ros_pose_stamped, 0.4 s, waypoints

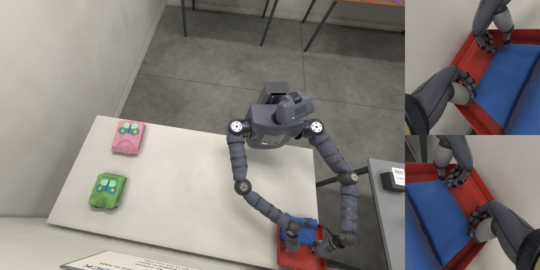R 667 95 34, -9 2 -100, 93 36 -8, 16, tips 15 31 124, 21 63 125, 4 63 125, -13 62 121, -28 64 109. L 692 235 35, -10 2 -99, -75 66 9, 0, tips 15 -44 121, 21 -56 124, 4 -58 124, -12 -56 122, -28 -58 110. Base. Camera 559 -424 1298, -42 1 -91, 0 100 1
right_pose: {position: {x: 0.6675, y: 0.0952, z: 0.0343}, orientation: {x: -0.568, y: -0.822, z: 0.019, w: 0.042}}
right_gripper: {position: 0.0162}
right_thumb: {thumb_x: 0.0147, thumb_y: 0.0314, thumb_z: 0.1242}
right_index: {index_x: 0.0209, index_y: 0.0626, index_z: 0.1254}
right_middle: {middle_x: 0.0042, middle_y: 0.0627, middle_z: 0.1251}
right_ring: {ring_x: -0.0127, ring_y: 0.0625, ring_z: 0.1214}
right_little: {little_x: -0.0279, little_y: 0.0636, little_z: 0.1093}
left_pose: {position: {x: 0.6923, y: 0.2346, z: 0.0345}, orientation: {x: 0.412, y: -0.910, z: -0.029, w: 0.042}}
left_gripper: {position: 0.0000}
left_thumb: {thumb_x: 0.0154, thumb_y: -0.0435, thumb_z: 0.1210}
left_index: {index_x: 0.0208, index_y: -0.0561, index_z: 0.1239}
left_middle: {middle_x: 0.0041, middle_y: -0.0576, middle_z: 0.1237}
left_ring: {ring_x: -0.0124, ring_y: -0.0561, ring_z: 0.1218}
left_little: {little_x: -0.0277, little_y: -0.0585, little_z: 0.1095}
base: {forward: 0.0000, left: 0.0000, turn_left: 0.000}

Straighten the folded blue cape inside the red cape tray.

right_pose: {position: {x: 0.6710, y: 0.1008, z: 0.0375}, orientation: {x: -0.568, y: -0.823, z: 0.013, w: 0.032}}
right_gripper: {position: 0.0415}
right_thumb: {thumb_x: 0.0148, thumb_y: 0.0167, thumb_z: 0.1247}
right_index: {index_x: 0.0209, index_y: 0.0776, index_z: 0.1259}
right_middle: {middle_x: 0.0042, middle_y: 0.0774, middle_z: 0.1256}
right_ring: {ring_x: -0.0127, ring_y: 0.0782, ring_z: 0.1218}
right_little: {little_x: -0.0279, little_y: 0.0795, little_z: 0.1094}
left_pose: {position: {x: 0.6932, y: 0.2280, z: 0.0374}, orientation: {x: 0.413, y: -0.910, z: -0.020, w: 0.031}}
left_gripper: {position: 0.0395}
left_thumb: {thumb_x: 0.0150, thumb_y: -0.0163, thumb_z: 0.1239}
left_index: {index_x: 0.0208, index_y: -0.0773, index_z: 0.1253}
left_middle: {middle_x: 0.0041, middle_y: -0.0773, middle_z: 0.1252}
left_ring: {ring_x: -0.0125, ring_y: -0.0764, ring_z: 0.1219}
left_little: {little_x: -0.0278, little_y: -0.0800, little_z: 0.1094}
base: {forward: -0.0002, left: 0.0000, turn_left: 0.000}
